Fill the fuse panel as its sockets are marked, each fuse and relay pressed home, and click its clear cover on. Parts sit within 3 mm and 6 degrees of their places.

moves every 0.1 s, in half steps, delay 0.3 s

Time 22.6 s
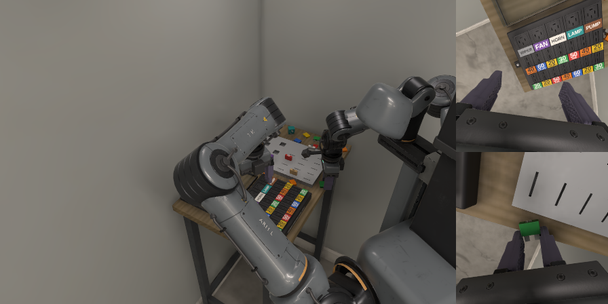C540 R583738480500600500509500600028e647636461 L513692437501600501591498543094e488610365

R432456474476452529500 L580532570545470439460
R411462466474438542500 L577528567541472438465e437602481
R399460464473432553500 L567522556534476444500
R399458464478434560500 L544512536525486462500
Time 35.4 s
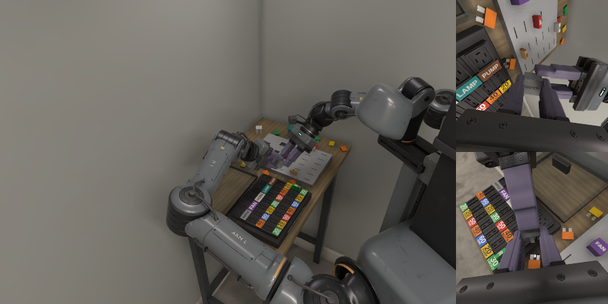C540 R541710482435569467457502590027e654650465 L537708481570564532558423527027e473652382

hold
hold
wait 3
R503496501 L496496499
R508490504 L490490495
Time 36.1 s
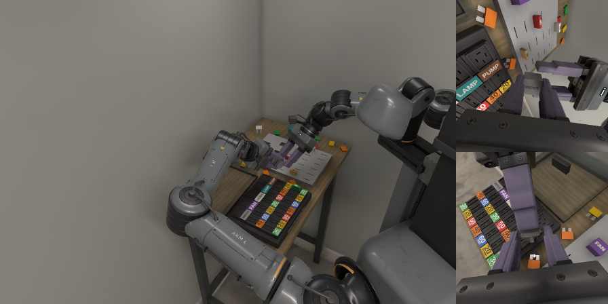C540 R541710483435569467457502590038e654650465 L537708481570564532558423527027e473652381

R521484512501500497500 L477486487497498503500
R539484523503500495500 L461484473490496508500
R561494539506502485504 L444494453479488520500
R583516554510506473500 L432514428463478535500
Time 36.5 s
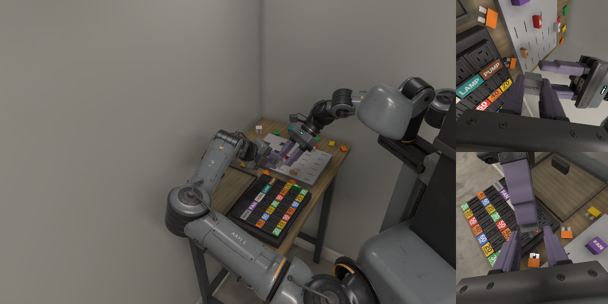C540 R542709483435569467457502590038e654649465 L536706480569565532559424527027e473651381

R602530565514508466500 L418526411453470547500
R612538572516508461500e491452484 L410532401449462555500e528424489
R616540575518508458500e481464487 L410530401454460557500e532430496
R617540579520510458500e480490498 L415528408462462557500e533448504
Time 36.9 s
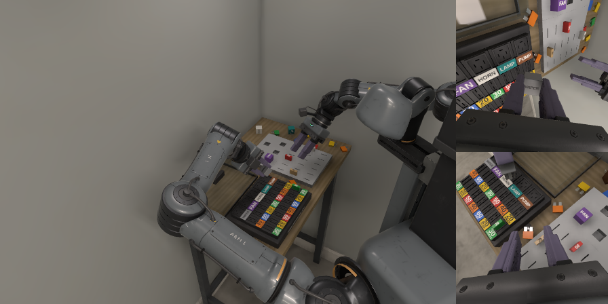C540 R558710493445579473460503591038e658643463 L522707468551582525567444549027e472643375

R618542577520510458500e480510504 L434530429473470545500e525470511
R621540578520510458500e477518508 L461532458484482528500
R618540575520510460500e477516508 L483532480492492513500
R611538573520508460500 L496526493
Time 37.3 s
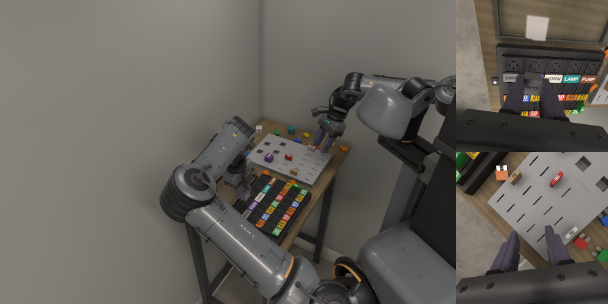C540 R583718510470595488467501594042e656637461 L503714448509599505561490578027e477629373

R592530560516508467500 L499516498
R563520542513506477500
R535510524508502487500
R514506510 L501500502
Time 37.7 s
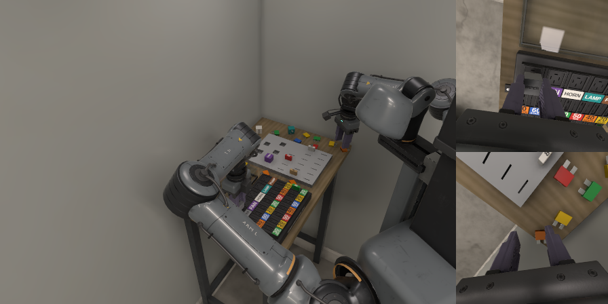C540 R608726526499600503474497596042e651640463 L500720444500600500557500582027e479629375

hold
hold
hold
R500504500
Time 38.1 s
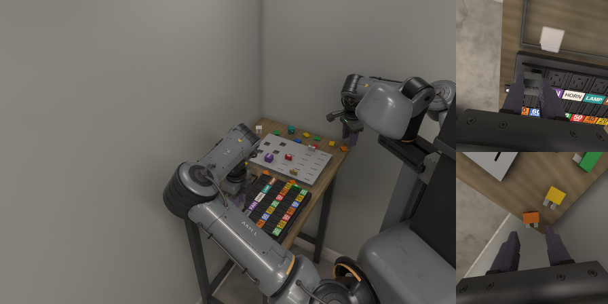C540 R615728530507599508475494597042e649641463 L500720444500600500557500582027e478629375

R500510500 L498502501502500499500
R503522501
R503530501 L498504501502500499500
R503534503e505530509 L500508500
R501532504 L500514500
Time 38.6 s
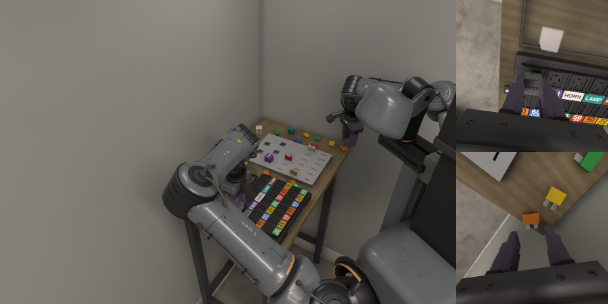C540 R615730530507599508475494597042e649642463 L500721444501600501557499582027e478629375

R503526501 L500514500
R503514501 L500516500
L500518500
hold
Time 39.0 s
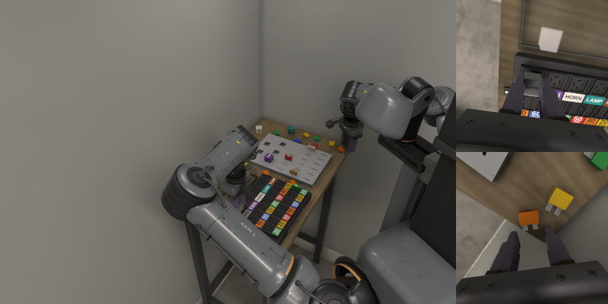C540 R615737531507599508475494597042e650647465 L500721444501600502557498582027e477630375

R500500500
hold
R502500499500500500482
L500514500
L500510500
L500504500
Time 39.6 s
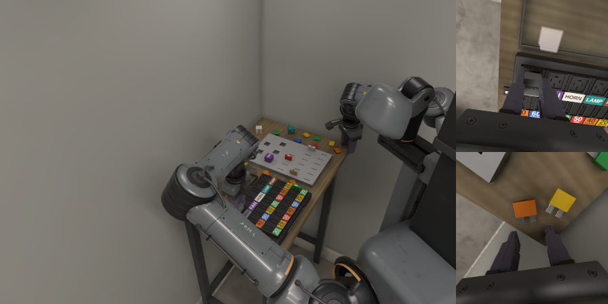C540 R615738531507599508475494597042e650648465 L500721444501600501557498582027e478630375

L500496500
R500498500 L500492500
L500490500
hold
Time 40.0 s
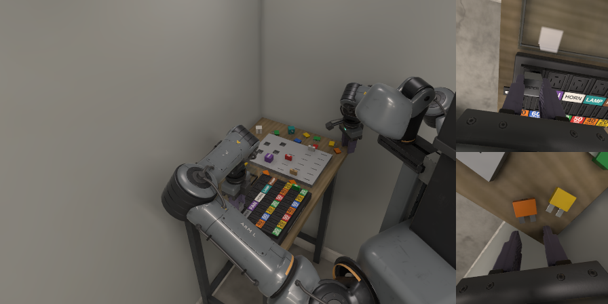C540 R616738531507599508475494597030e650648465 L500721444501600502557498582027e478630375

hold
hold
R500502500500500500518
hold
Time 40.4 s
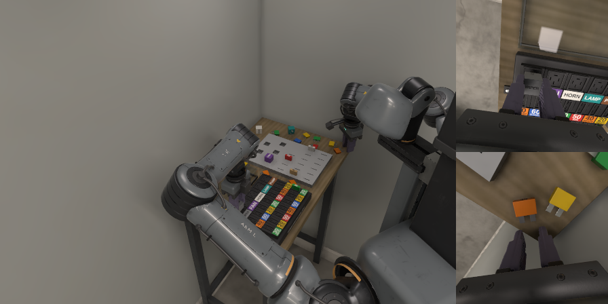C540 R616738531507599508475494597024e650648465 L500720444501600502557498582027e478630374

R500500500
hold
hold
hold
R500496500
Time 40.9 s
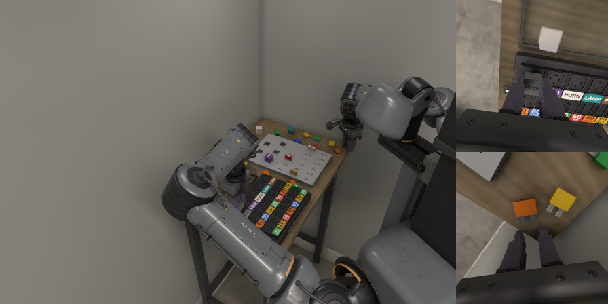C540 R616738531507599508475494597024e650648465 L500720444501600502557498582027e478630374

R499486498 L500502500
R495474497 L500504500
R490462495501502502500 L500506500
R482462489500502506500 L500508500
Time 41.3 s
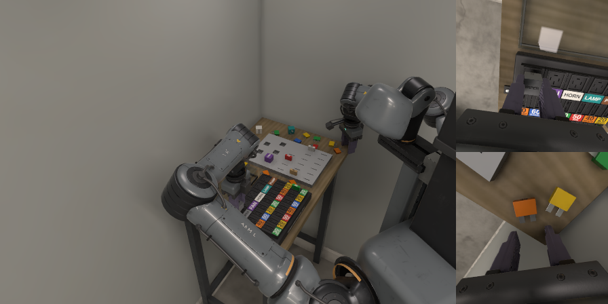C540 R616738531507599508475494597042e650648465 L500720444501600502557498582027e478630374

R475474487497502509500 L502512499
R473486488497504509500 L502514499
R478490490499504509500 L502516499
R487494494498502507500 L500518500
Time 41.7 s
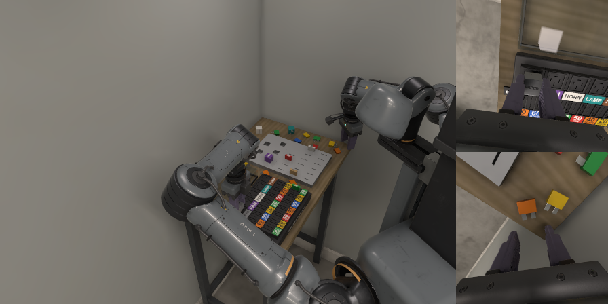C540 R613731530505600508476493597042e651644464 L500721444501600502557498582027e477630375

R495498497
hold
hold
L502520499
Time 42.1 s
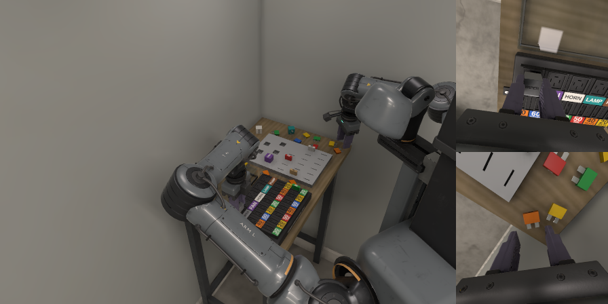C540 R608728527498600506479494597042e652643464 L500721444501600502557498582027e477630375

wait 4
R504498501
hold
hold
R504500499
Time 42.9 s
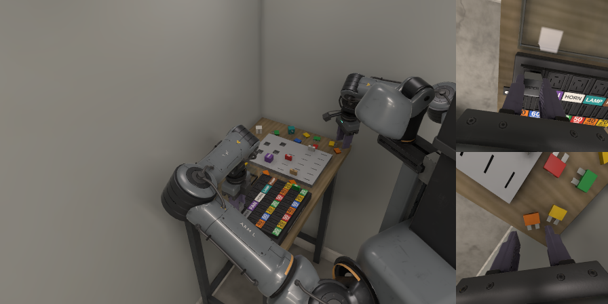C540 R608728527498600506479494597042e652643464 L500721444500600502557498582027e477631375

hold
R502500499
R502504499 L502516499
R502510499 L502512499
R503520501 L502504499
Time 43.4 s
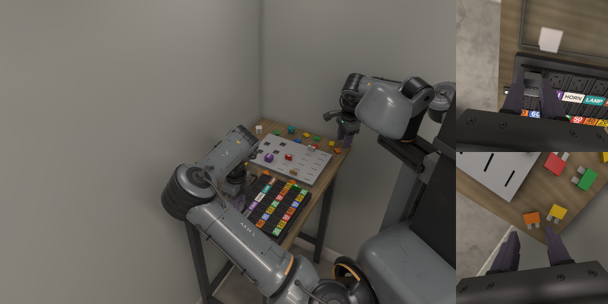C540 R608728527498600506479494597042e653643464 L500721444500600502557498582027e477631375

R501530502 L502498499
R501536502 L500492500
R499534503 L498490501
R498524501
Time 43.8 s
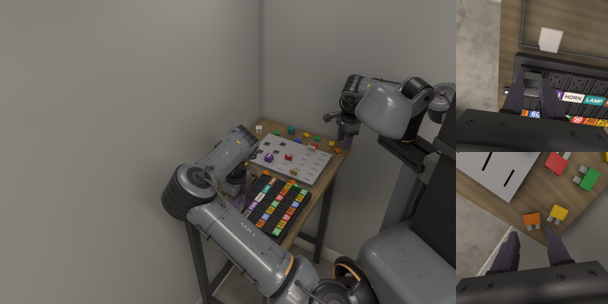C540 R608730527498600506479494597042e653645464 L500721444500600502557498582027e477631375

R500514500
hold
hold
R498500501500500500482
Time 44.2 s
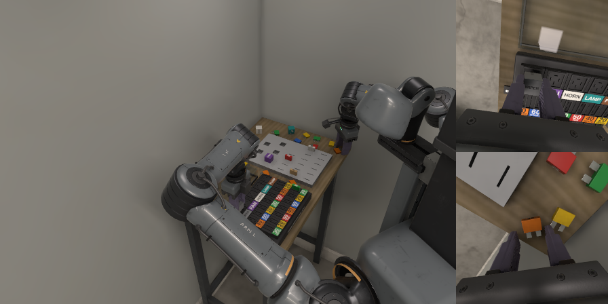C540 R608737528498600506479494597042e652648465 L500720444501600502557498582027e477630375

hold
R500502500
hold
hold
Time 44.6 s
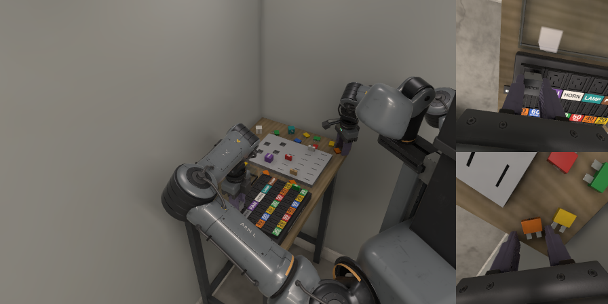C540 R608738528498600506479494597042e652649465 L500720444501600502557498582027e477630375

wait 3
L502502499
hold
L502504499
L501506497
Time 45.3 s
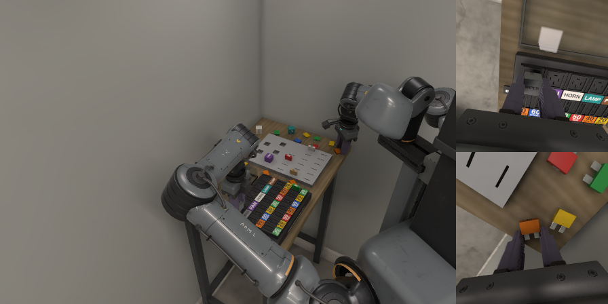C540 R608738528498600506479494597028e652649465 L500720444501600502557498582027e477630375

L501510497
L500514500
L500516500
L500520500
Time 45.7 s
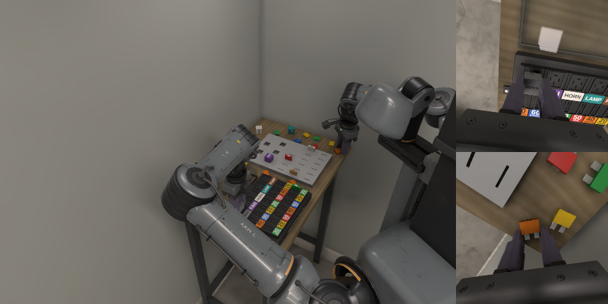C540 R608738528498600506479494597028e652649465 L500721444501600502557498582027e477630375

hold
hold
L500516500
L500512500
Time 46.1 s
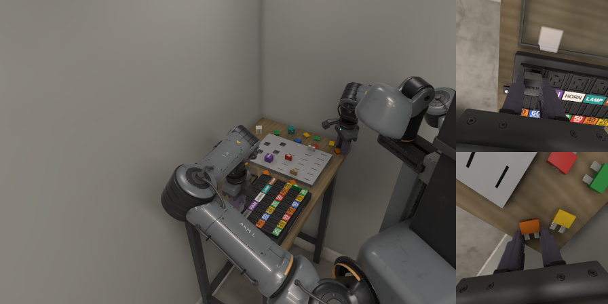C540 R608738528498600506479494597028e652649465 L500721444501600501557498582027e477631375

L500504500
L500498500
L500492500
L500490500
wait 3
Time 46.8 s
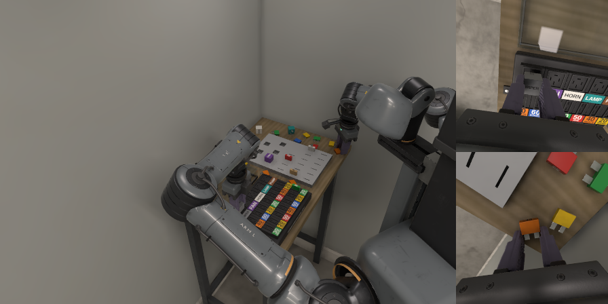C540 R608738528498600506479494597028e652649465 L500720444501600502557498582027e477631375

hold
L498502501e502496499
L498504501e502496499
L498506501
L500510500
L500514500
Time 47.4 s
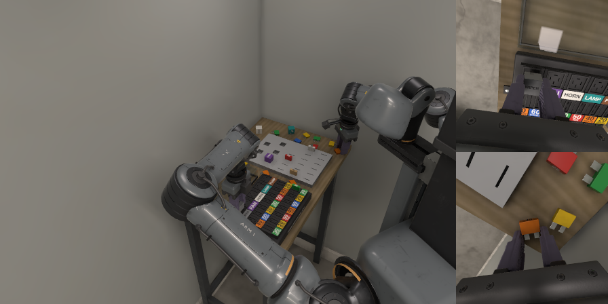C540 R608738528498600506479494597028e652649465 L500720444501600502557498582027e477630375

L499514498
L499518498
hold
hold
L499516498
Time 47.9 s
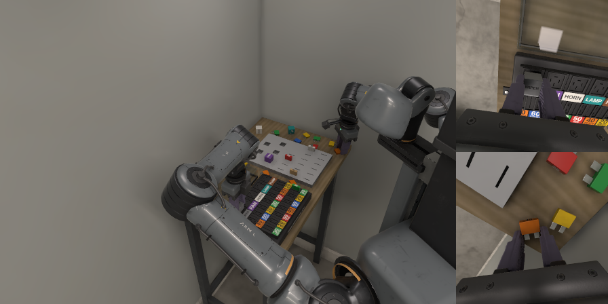C540 R608738528498600506479494597028e652649465 L500721444501600502557498582027e477630375

L499512498
L499504498
L499496498
L499492498
L500492500
L500496500
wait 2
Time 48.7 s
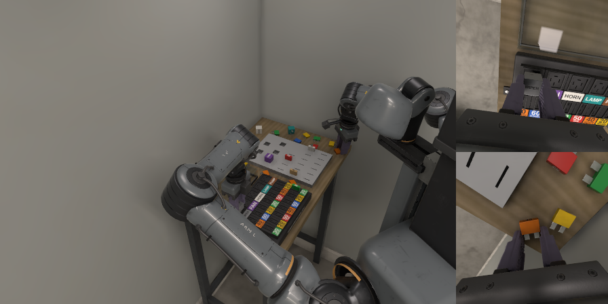C540 R608738528498600506479494597028e652649465 L500721444501600502557498582027e477630375

hold
L502502499
L502504499
L499506498
L499510498
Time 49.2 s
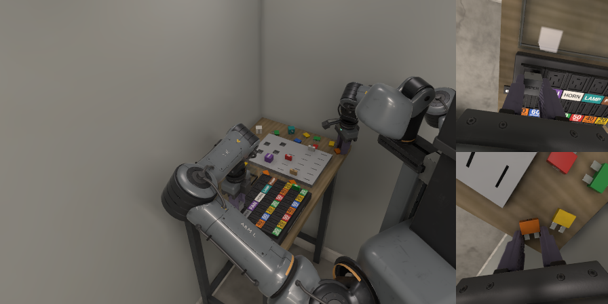C540 R608738528498600506479494597028e652649465 L500720444501600502557498582027e478630375

L500516500
L500514500
L499512498
hold
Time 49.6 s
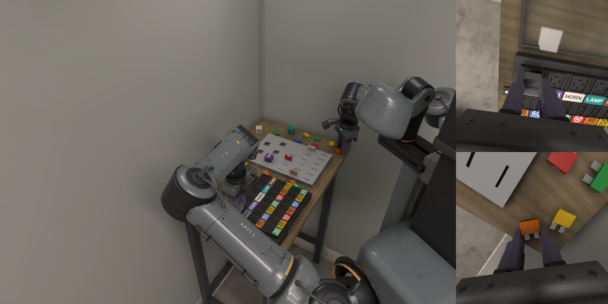C540 R608738528498600506479494597028e652649465 L500722444501600502557498582027e477631375

L501512497
hold
hold
L500514500
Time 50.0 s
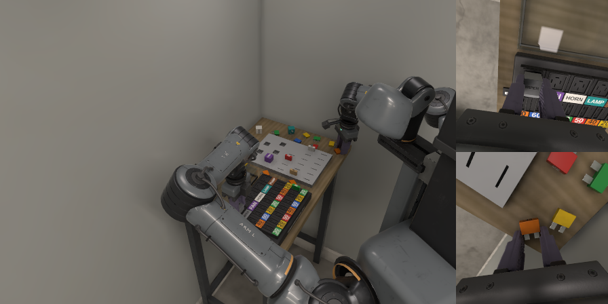C540 R608738528498600506479494597028e652649465 L500723444501600502557498582027e477631375

L500520500
L500530500
L500538500
L501538497
hold
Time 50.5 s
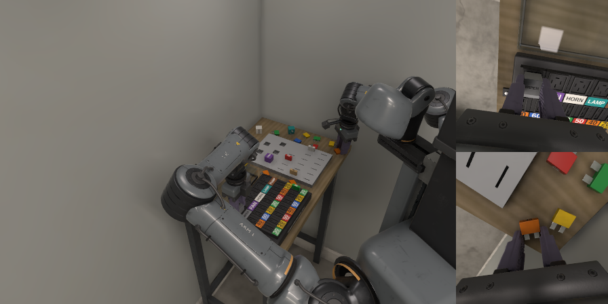C540 R608738528498600506479494597028e652649465 L500723444501600501557498582027e477632375

L500522500
L500514500
L500504500
L500498500
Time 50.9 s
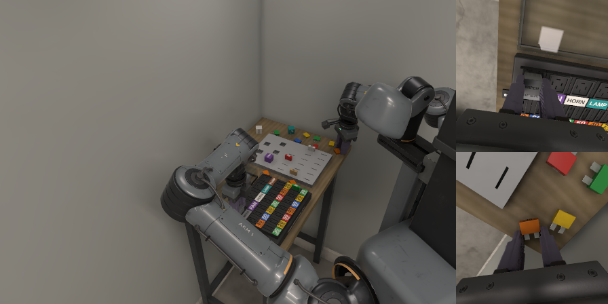C540 R608738528498600506479494597028e652649465 L500725444501600501557498582027e477632376

L500496500
hold
hold
L500500500
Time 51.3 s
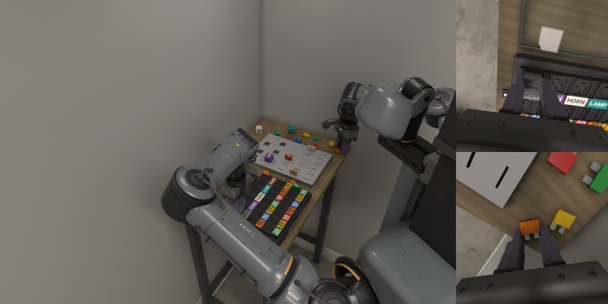C540 R608738528498600506479494597028e652649465 L500725444501600501557498582027e477632375

hold
hold
hold
L500500500500500500510
L500500500500500500509
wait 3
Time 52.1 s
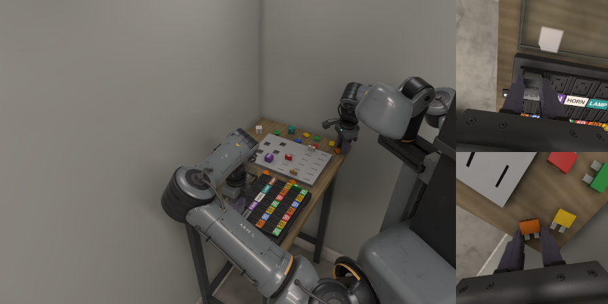C540 R608738528498600506479494597028e652649465 L500725444501600502557498582027e477632375

hold
R500498500 L499496498
R500488500 L499486498
R496476495500498500500 L505472503501500497500
R489462485497496503500 L518460509506500494500
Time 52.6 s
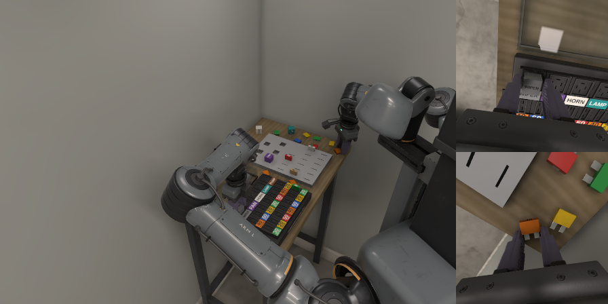C540 R608738528498600506479494597028e652649465 L500724444501600502557498582036e477632375

R473454469491490509500 L542458518513502489486
R448458437482480516500 L576466534523506480500
R429462412477470525500 L606472547532508470500
R417462397474466530500 L623472554539510466500e476528485
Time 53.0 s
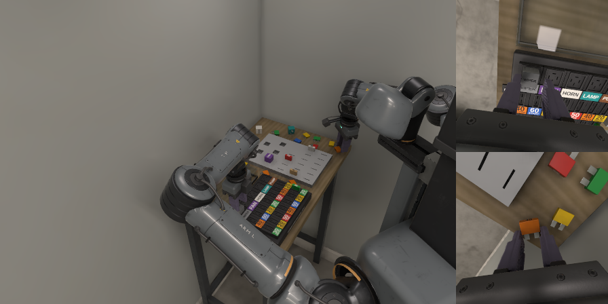C540 R607733526497600505477494597028e653646465 L501719445503600504557495582036e476630373

R413460392473466534500 L633470557543510465500e480532492
R411460390475466538500 L635468556545508464500e482542502
R412460392475466540500 L630468554545508464500e487546513
R415458396478468541500 L616470550540506468500
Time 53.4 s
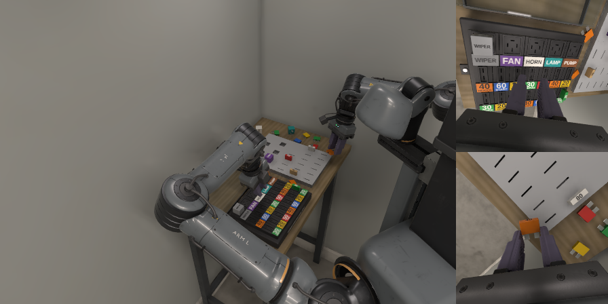C540 R595725512484598491461502592028e657642463 L519712452520596521558471576022e473634370

R425464409483474537500 L591476539532504475500
R449474435488482527500 L554486524520504485500
R468484462493490517500 L525494511510502492500
R484492484496496508500 L508498504
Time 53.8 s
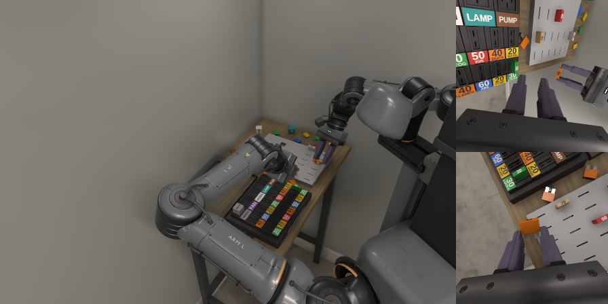C540 R573715485461585464436502576028e662645464 L551705465547573550549432555022e471643373

L503500501502500499500
hold
hold
hold
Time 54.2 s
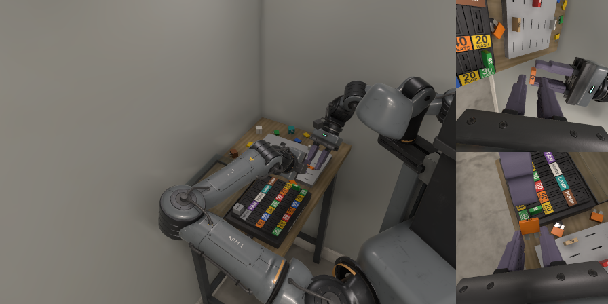C540 R566711476453576456429497570028e664649464 L558702469552565556544424547022e471646376

hold
hold
R498502501
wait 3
L506504504499500498500
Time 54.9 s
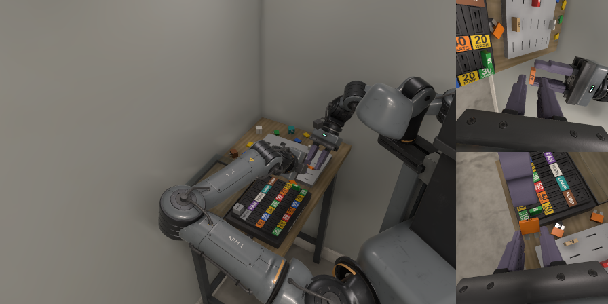C540 R565711476453576455429497570028e663649464 L558703469552564556544423547022e471647376

L509512509
L516520516499500498500
L520524521499500498500
L516520518
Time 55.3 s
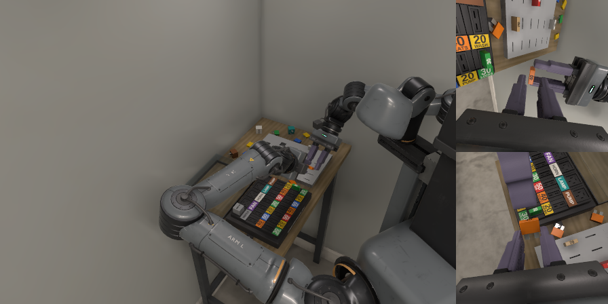C540 R565711476453576455429497570028e663649464 L559703469553564556543423547022e471647376

L512514511
hold
L501502502
L500500500500500500478
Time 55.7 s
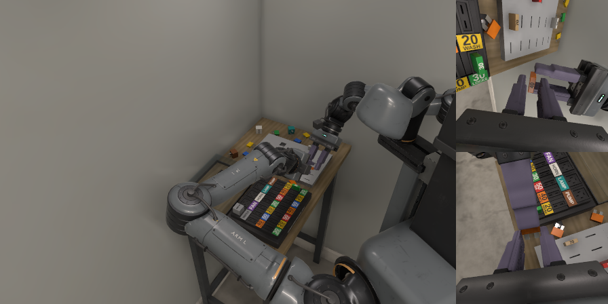C540 R565711476453576455429497570028e663649464 L563708473554564555543423547022e473650381

hold
hold
hold
hold
hold
